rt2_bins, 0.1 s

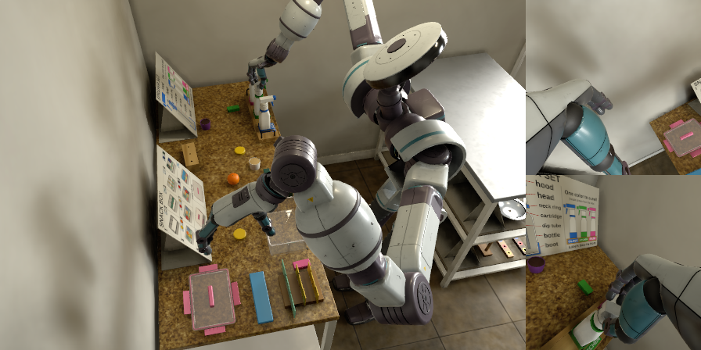R 397 -700 222, 3 -1 -100, 43 -90 2, 32, tips 21 31 153, 35 83 155, 9 85 154. L 664 447 634, 0 0 -100, -100 0 0, 119, tips 21 14 152, 30 -130 154, 6 -130 154. Base. Camera 703 981 1398, -12 -67 -73, -98 21 -3

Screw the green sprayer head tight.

0 128 128 128 128 128 128 171 128 129 128 128 128 128 128 127 128 128 128 128 128 128 128 0 128 128 128 128 128 128 128 128 128 128 128 128
